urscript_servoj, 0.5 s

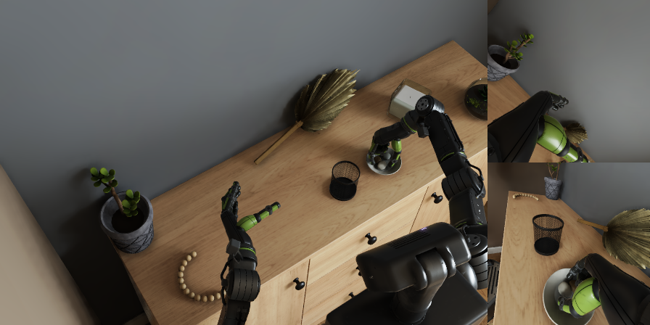R joints 50 42 -19 37 83 -93 -62, 506 -422 826, -28 26 -92, 69 73 0, 23, tips 15 21 124, 15 73 125, 6 44 74, -10 40 66, -21 39 60. L joints 25 26 -11 144 33 -68 116, 440 81 1163, 37 -93 3, -91 -36 18, 96, tips 15 12 123, 21 -106 124, 4 -106 125, -13 -107 122, -28 -104 102. Torso joints 410. Camera -197 469 2373, 50 -28 -82, -53 -85 -3
servoj([0.8665, 0.7403, -0.3258, 0.6377, 1.4560, -1.6242, -1.0883]) # right
rq_move(195) # right
set_thumb([0.015, 0.021, 0.124]) # right
set_index([0.015, 0.073, 0.125]) # right
set_middle([0.006, 0.044, 0.074]) # right
set_ring([-0.010, 0.040, 0.066]) # right
set_little([-0.021, 0.039, 0.060]) # right
servoj([0.4315, 0.4551, -0.1918, 2.5130, 0.5789, -1.1915, 2.0221]) # left
rq_move(0) # left
set_thumb([0.015, 0.012, 0.123]) # left
set_index([0.021, -0.106, 0.124]) # left
set_middle([0.004, -0.106, 0.125]) # left
set_ring([-0.013, -0.107, 0.122]) # left
set_little([-0.028, -0.104, 0.102]) # left
set_torso([0.410])

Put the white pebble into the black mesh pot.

servoj([0.8684, 0.7364, -0.3263, 0.6173, 1.4544, -1.6208, -1.1171]) # right
rq_move(226) # right
set_thumb([0.015, 0.029, 0.124]) # right
set_index([0.015, 0.064, 0.126]) # right
set_little([-0.021, 0.039, 0.059]) # right
servoj([0.4320, 0.4549, -0.1924, 2.5121, 0.5786, -1.1913, 2.0219]) # left
